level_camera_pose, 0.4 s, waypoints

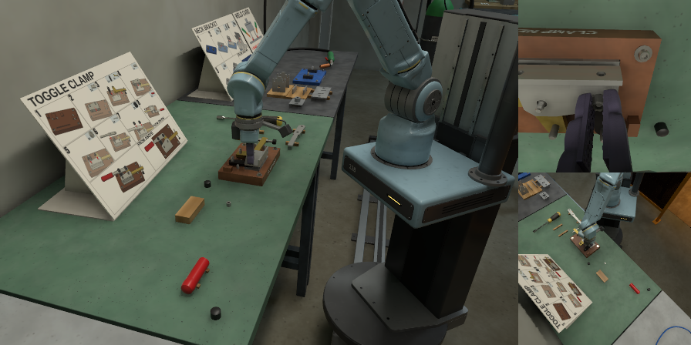R -20 461 899, 2 100 0, -5 0 -100, 9. Base. Camera 1363, 0 49 87, 100 -1 0
R495615475502600500495500400009 B500500500

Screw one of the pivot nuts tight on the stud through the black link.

R494615475502600500417502444000
